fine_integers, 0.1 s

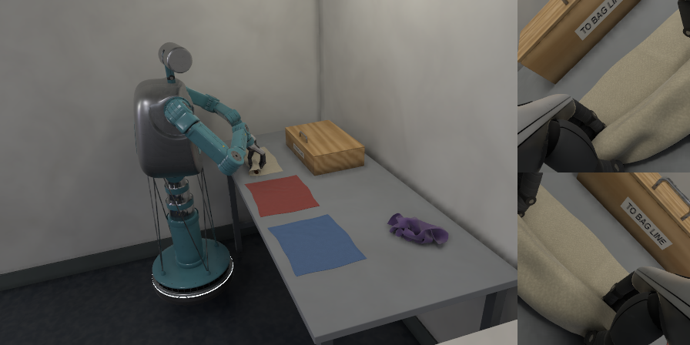R 408 -91 21, -23 -1 -97, 97 1 -23, 19, tips 15 29 124, 21 65 125, 4 62 126. L 414 99 21, -23 0 -97, -97 -1 23, 23, tips 15 -27 125, 21 -65 125, 4 -66 125. Base. Camera -16 -2028 963, 20 87 -44, 96 -26 -8
40818,-9118,2056,-20893,-21166,2529,1944,1549,2893,12450,2068,6455,12532,430,6221,12556,41394,9902,2063,21100,-20830,-2419,2322,1539,-2692,12456,2101,-6476,12522,409,-6553,12536,0,0,0

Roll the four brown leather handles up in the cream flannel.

40875,-9129,2305,-20262,-20550,3496,1795,1546,2959,12439,2068,6368,12531,429,6199,12543,41326,9934,2310,20503,-20243,-3384,2163,1540,-2778,12447,2100,-6373,12521,409,-6450,12534,11,-25,2
